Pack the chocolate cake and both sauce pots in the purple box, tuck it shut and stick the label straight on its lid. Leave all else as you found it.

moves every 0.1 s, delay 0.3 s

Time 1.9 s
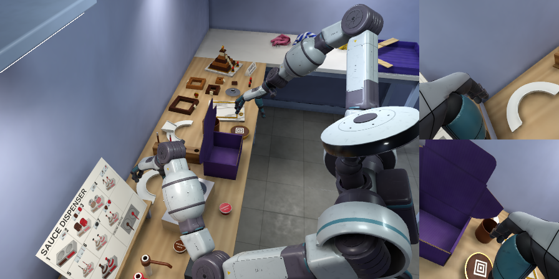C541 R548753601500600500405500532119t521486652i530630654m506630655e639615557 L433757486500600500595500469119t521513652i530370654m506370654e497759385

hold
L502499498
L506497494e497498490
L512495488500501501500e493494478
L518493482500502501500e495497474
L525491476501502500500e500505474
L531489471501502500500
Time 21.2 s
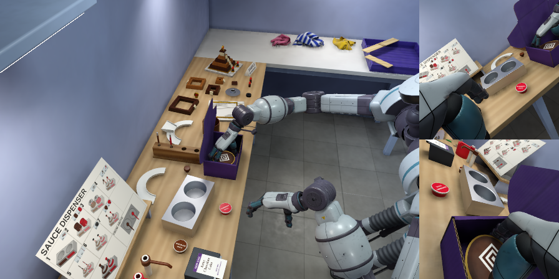C541 R512790549500600501417500445113t521493653i529628654m506622655e634746615 L550747431492600503593509465119t521514652i530370654m506370654e632760342

R500505500
hold
hold
hold
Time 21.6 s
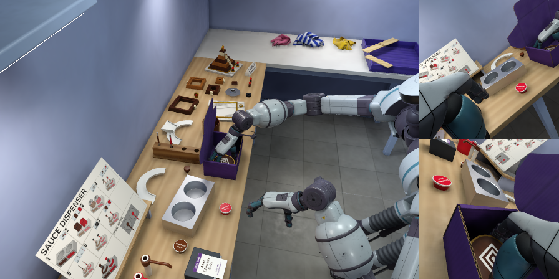C541 R512796549500600501417500445113t521493653i529628654m506622655e635749615 L550747431492600503593509465119t521514652i530370654m506370654e632760342

R501500500t500504501i500498500m500498500 Lt500497501i500503501m500503500
Rt499500500i500501500m500499500 Lt500494501i500507501m500507500
Rt500499500m500501500 Lt500490501i500510501m500510500
R500500500 Lt500489501i500510500m500511500
Rt500501500i500502499m500502500 Lt500489500i500510500m500511500
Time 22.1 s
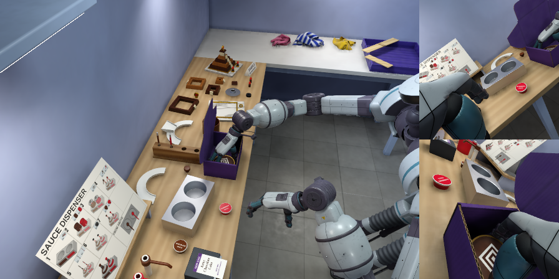C541 R512797549499600501417500445113t521492653i530628654m506622655e635749615 L550747431492600503593509465119t521512652i530372654m506371654e632760342

Rt501500500i500503499m500502500 Lt500496500i500502500m500501500
Rt500498499i500506497m500504500 Lt500492501i500505501m500503500
Ri500507496 Lt499500500i500500499
Ri500504498 Lt500497500i500503500m500505500
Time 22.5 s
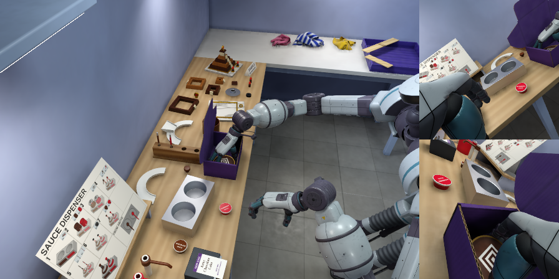C541 R512797549499600501417500445116t521490653i530628654m506624655e635749615 L550747431492600503593509465093t522499654i530385655m506385654e632760342

Rt500498500i500502499m500503500 Li500502499m500505500
Ri500501500 Lt500498499i500503500
Lt500489500i500509500m500504500
Ri500503499 Lt500501500i500501500m500501500
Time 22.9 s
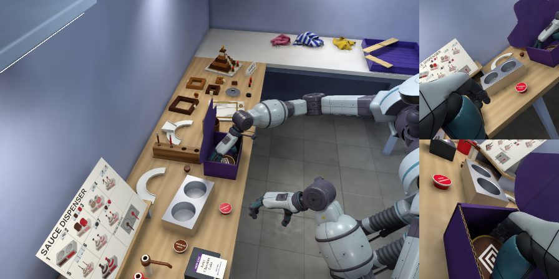C541 R512797549499600501417500445119t521488652i529630653m506627655e635749615 L550747431492600503593509465088t521496654i530387655m506387654e632760342

Ri501500500 Lt500502500
R500498500 L497501503m500499500
R500493500 L493504508501498499500
R500483500i500499500 L486508517503496498500
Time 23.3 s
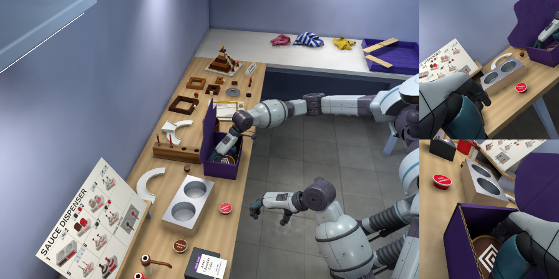C541 R512797549499600501417500445119t521486652i529631653m506629655e635749615 L550747431492600503593509465079t521491654i530393655m506391654e632760342

R500471500 L479512527504495498500
R499459500 L473515533505493497500
R500450501e493478506 L471516535505493497500
R504449504499501500500e496477509 L471516536505493498500
